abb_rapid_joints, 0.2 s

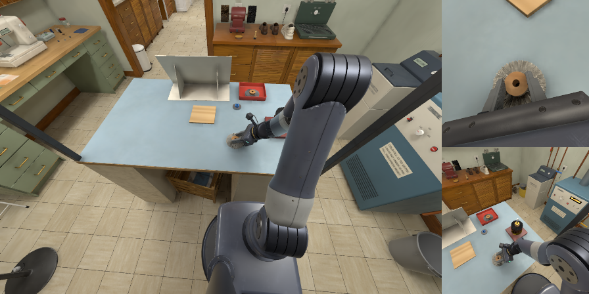R joints 5 40 107 72 45 49, 489 110 874, 26 65 -71, 92 -39 -1, 38. Torso joints 478. Base. Head 4 56. Camera 12 158 1492, 56 4 -83, 7 -100 0
MoveAbsJ [5.5,40.3,106.5,71.9,45.2,48.7], vmax, fine, tool0;
g_MoveTo 37.6;
Set_torso [478.2];
Set_base [0.0,0.0,0.0];
Set_head [3.9,56.0];

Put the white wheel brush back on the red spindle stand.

MoveAbsJ [5.6,39.1,106.5,70.8,45.7,50.3], vmax, fine, tool0;
g_MoveTo 27.8;
Set_base [0.1,0.0,0.0];
Set_head [3.8,55.9];
